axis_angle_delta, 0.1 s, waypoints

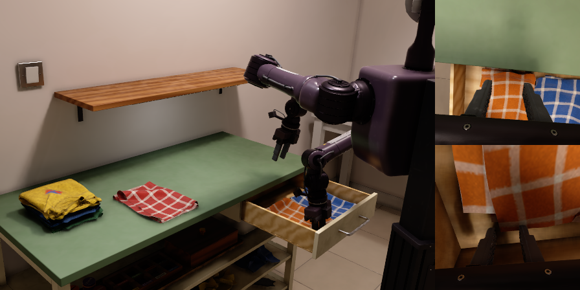R 288 93 681, -10 -13 -99, 54 -84 5, 32. L 544 164 891, 15 18 -97, 54 -84 -7, 43. Base. Camera -951 828 1492, 91 -25 -33, -25 -97 4

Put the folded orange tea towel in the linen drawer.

right position: -0.1 -0.2 -0.6; rotation: 0.87 0.48 -0.12 0.5; gripper: 2.6
left position: 0.0 0.0 0.1; rotation: -0.58 0.81 -0.03 0.2
base: 0.0 0.0 0.0
